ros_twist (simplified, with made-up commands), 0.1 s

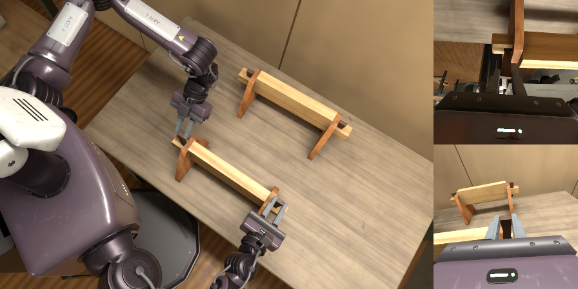R 460 -246 1015, 89 38 -25, 37 -93 -7, 23. L 346 87 1016, -55 -28 -79, 38 -92 6, 23. Base. Camera 220 -295 2017, 18 28 -94, 84 -54 0

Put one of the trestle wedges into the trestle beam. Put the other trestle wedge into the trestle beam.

right_twist: {linear: {x: -0.002, y: 0.009, z: -0.086}, angular: {x: -0.02, y: -0.05, z: 0.00}}
right_gripper: {position: 0.000}
left_twist: {linear: {x: 0.002, y: -0.006, z: -0.087}, angular: {x: 0.04, y: -0.03, z: 0.00}}
left_gripper: {position: 0.000}
cmd_vel: {linear: {x: 0.000, y: 0.000}, angular: {z: 0.00}}
